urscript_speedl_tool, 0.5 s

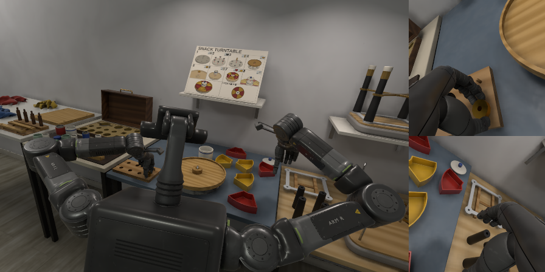R 335 399 753, 0 100 0, 56 0 83, 96, tips 15 -12 123, 21 106 124, 4 106 125, -13 107 122, -28 104 102. L -226 562 889, 0 100 0, -11 0 -99, 26, tips 15 -23 125, 24 -64 126, 6 -64 126, -10 -40 66, -21 -39 59. Base. Camera 594, 3 37 93, 100 -8 0

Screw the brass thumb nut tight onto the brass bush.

speedl(in_tool([0.000, 0.000, 0.000, 0.00, 0.00, 0.00]), a=5) # right
rq_move(0) # right
set_thumb([0.000, 0.000, 0.000]) # right
set_index([0.000, 0.000, 0.000]) # right
set_middle([0.000, 0.000, 0.000]) # right
set_ring([0.000, 0.000, 0.000]) # right
set_little([0.000, 0.000, 0.000]) # right
speedl(in_tool([0.001, 0.000, -0.003, 0.00, 0.00, 0.00]), a=5) # left
rq_move(234) # left
set_thumb([0.006, -0.039, -0.014]) # left
set_index([-0.004, 0.017, -0.008]) # left
set_middle([0.000, 0.016, -0.010]) # left
set_ring([0.000, 0.000, -0.008]) # left
set_little([0.002, 0.000, -0.006]) # left
set_base([0.000, 0.000, 0.000])
